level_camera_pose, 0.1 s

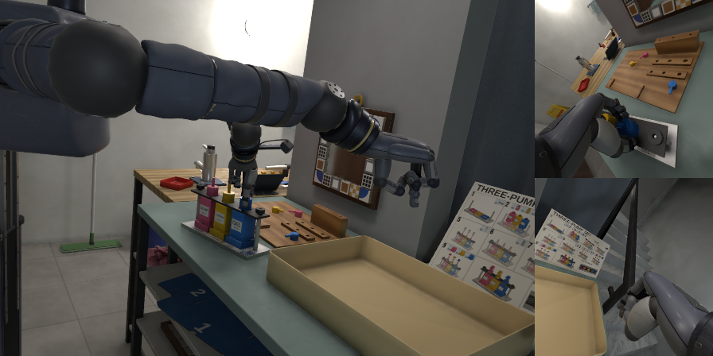R 256 159 666, 43 90 6, 90 -43 10, 0, tips 21 44 80, 18 47 124, 6 44 75, -10 40 66, -22 39 60. L -18 318 1111, 0 100 0, -2 0 -100, 38, tips 15 -20 125, 23 -73 125, 6 -74 125, -10 -40 66, -21 -39 59. Base. Camera 456, 3 22 97, 99 -12 0
R564540416543590506590457510000t500500500i500500500m500500500r500500500l500500500 L495580528500600500498500400038t500500500i500500500m500500500r500500500l500500500 B500500500

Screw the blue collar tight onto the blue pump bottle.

Ri500501501l500499500 L496580528500600500497500400028t500494500i500504500m500505500
